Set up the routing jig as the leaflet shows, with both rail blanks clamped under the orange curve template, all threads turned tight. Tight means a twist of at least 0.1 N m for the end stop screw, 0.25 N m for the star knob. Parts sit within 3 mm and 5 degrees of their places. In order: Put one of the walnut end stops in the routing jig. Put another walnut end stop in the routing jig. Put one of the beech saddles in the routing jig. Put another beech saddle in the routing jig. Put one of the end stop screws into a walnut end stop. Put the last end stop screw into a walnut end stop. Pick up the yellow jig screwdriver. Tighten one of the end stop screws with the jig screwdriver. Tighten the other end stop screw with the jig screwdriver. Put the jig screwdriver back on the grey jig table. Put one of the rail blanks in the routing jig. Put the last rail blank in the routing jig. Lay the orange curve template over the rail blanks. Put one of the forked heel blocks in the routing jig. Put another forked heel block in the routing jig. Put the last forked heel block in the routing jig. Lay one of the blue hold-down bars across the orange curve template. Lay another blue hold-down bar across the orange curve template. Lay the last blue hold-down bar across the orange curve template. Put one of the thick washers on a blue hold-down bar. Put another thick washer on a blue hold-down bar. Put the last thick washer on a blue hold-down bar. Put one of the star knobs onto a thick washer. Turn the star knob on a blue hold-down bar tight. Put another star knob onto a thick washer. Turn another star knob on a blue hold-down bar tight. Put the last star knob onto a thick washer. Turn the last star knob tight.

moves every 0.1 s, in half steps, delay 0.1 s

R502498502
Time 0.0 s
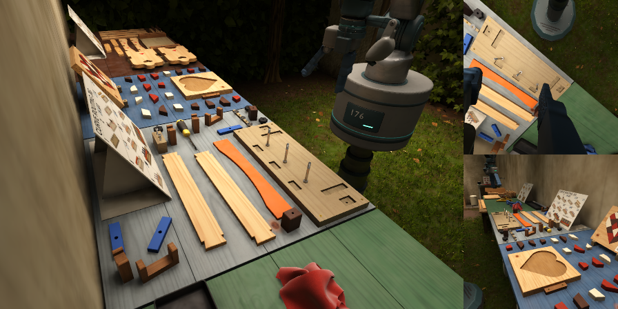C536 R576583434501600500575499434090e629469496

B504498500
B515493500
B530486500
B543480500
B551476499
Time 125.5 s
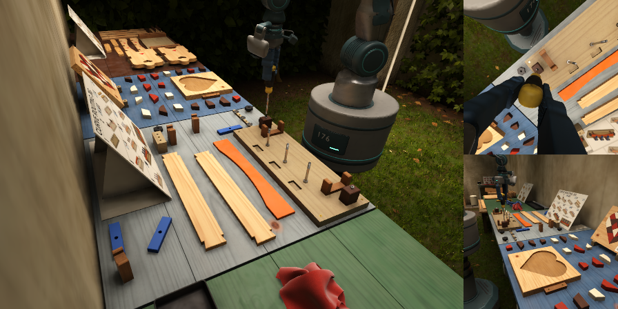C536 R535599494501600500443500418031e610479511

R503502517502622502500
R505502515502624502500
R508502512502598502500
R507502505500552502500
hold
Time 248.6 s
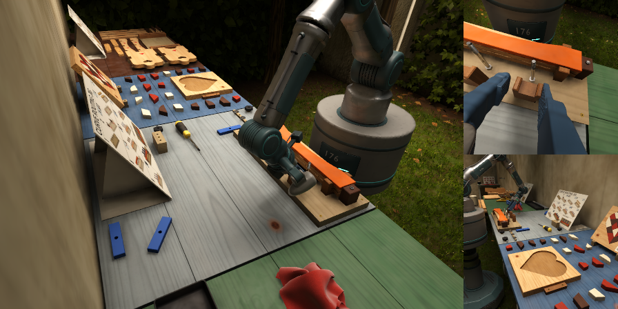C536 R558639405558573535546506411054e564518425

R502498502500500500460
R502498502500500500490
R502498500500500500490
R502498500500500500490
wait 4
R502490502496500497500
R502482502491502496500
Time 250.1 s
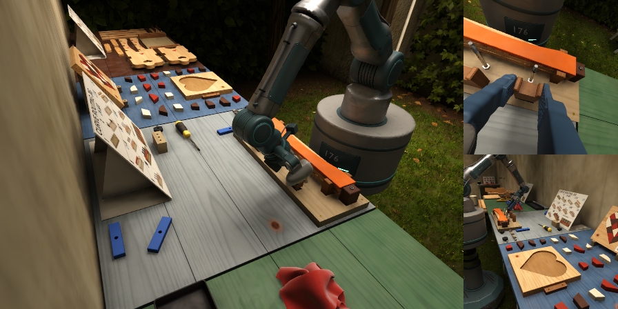C536 R557635406564573526545492411043e562515429

hold
R500506500
R500514498498502500500
R502518498
R502516500
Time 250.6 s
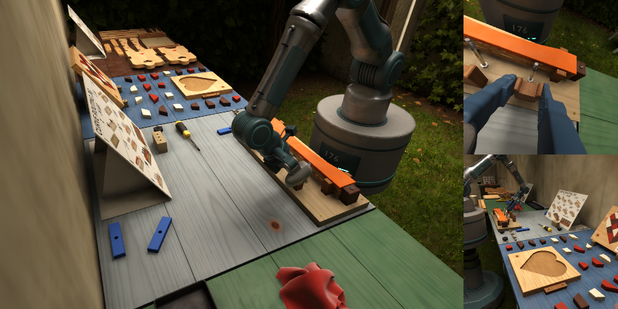C536 R557637405564573525544492410043e562516429

R502510502
hold
hold
R504500499500500502500
R504494499502500502500
R504496501504500503500
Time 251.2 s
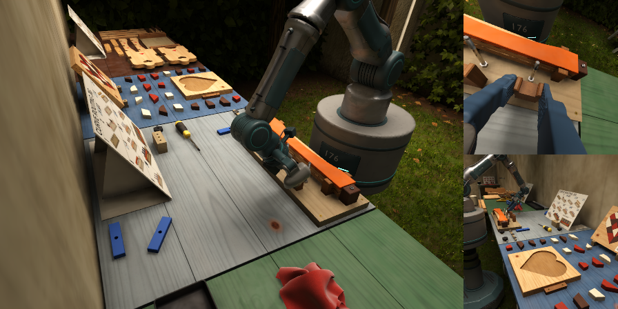C536 R557638406564572525544492410043e561517428

R502502502506500503500
R502508502
R502510500
R502512502
hold
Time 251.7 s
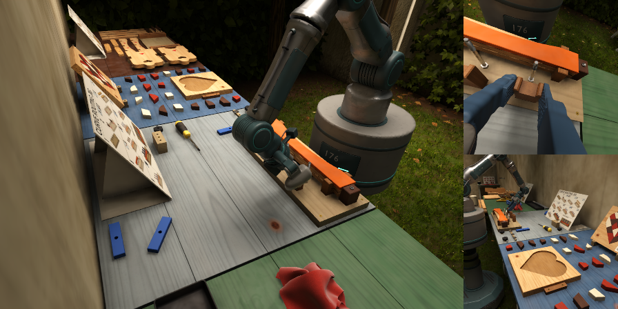C536 R557638406563573527544495410043e561518428

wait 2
R502504500
R502498500
R502494500504498503500
R502490500507498503500
R504490501507498503500
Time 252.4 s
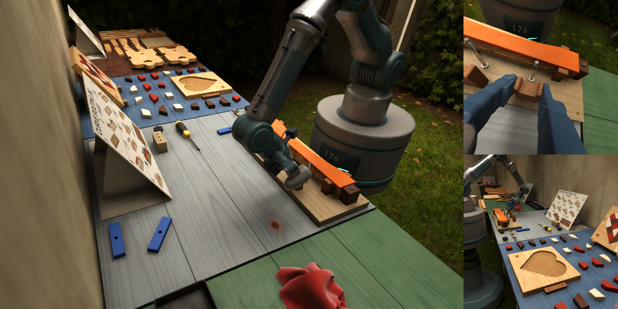C536 R557638406563572528544496410043e561518428

hold
R502498502
hold
hold
hold
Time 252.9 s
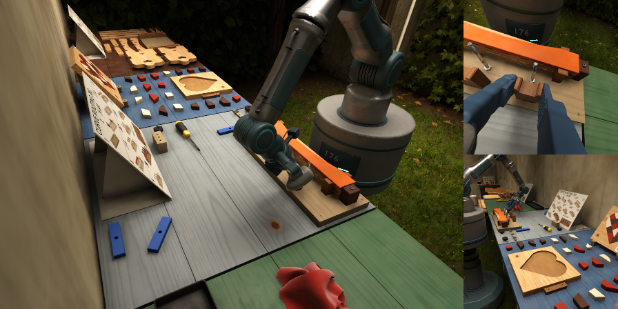C536 R557637406562572531545500411043e562517427

R502502500
R502506500
R502508500
R502508500
R502508500500500500500
R504510501
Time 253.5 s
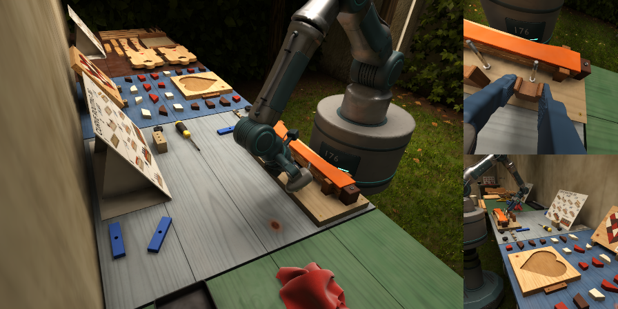C536 R557639406562572531545500411043e562518426

hold
hold
hold
R504500501498500498511
hold
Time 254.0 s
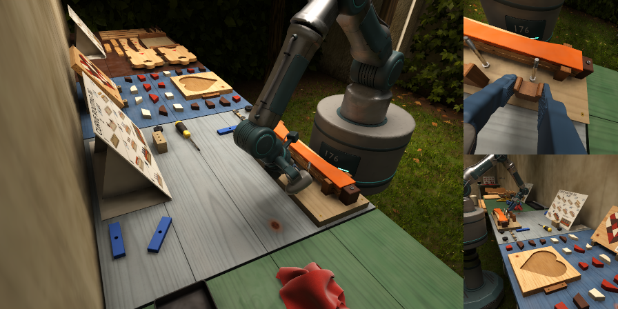C536 R557640406562572531545501411043e561519426

hold
hold
hold
hold
R502474500
R500446498
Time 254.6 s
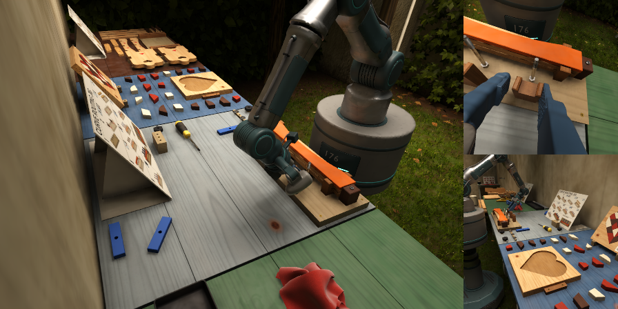C536 R558641406562572531545500411054e561520426

R497412495498500502500
R485400491493496503497
R446432474480488506500
R403480455466480510494
R376518444459474515500
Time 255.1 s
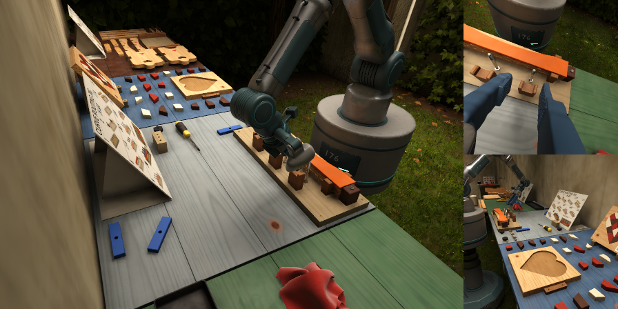C536 R551623402558577527549493413048e567510432

R371528441456472516497
R375530442458470519500
R373530441457470520500
R373530441459468523500
R371530441461468525495
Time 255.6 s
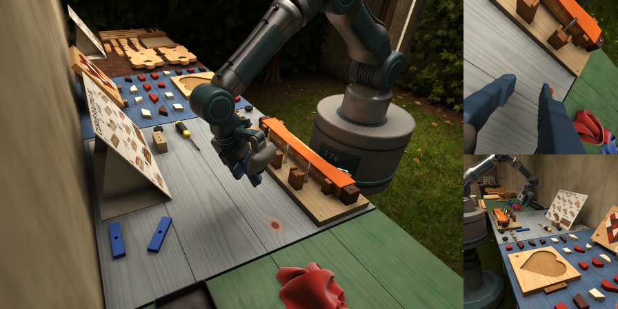C536 R518630387542590509571473435045e557519431

R371530441462468527500
R373530439462468529497
R373530439464466530500
R373528441466466530500
R380528443470468531500
